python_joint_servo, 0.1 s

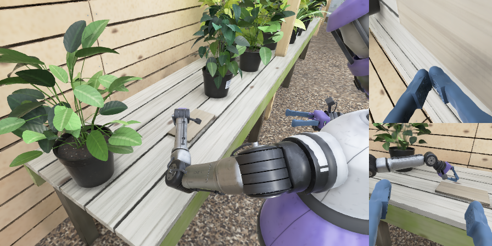R joints -1 16 -4 137 -103 63 -26, 388 -86 244, 41 91 -7, 89 -42 -19, 100. L joints 40 24 -26 69 35 -44 90, 740 286 70, 80 -19 -57, -56 14 -82, 0. Torso joints 236. Camera -227 489 720, 80 -18 -57, -21 -98 0
right.servo_j([-0.014, 0.284, -0.063, 2.386, -1.806, 1.092, -0.448])
right.gripper.move(0.100)
left.servo_j([0.706, 0.425, -0.460, 1.205, 0.611, -0.775, 1.572])
left.gripper.move(0.000)
torso.move(0.236)

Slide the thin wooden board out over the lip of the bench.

left.servo_j([0.712, 0.402, -0.466, 1.139, 0.617, -0.729, 1.543])
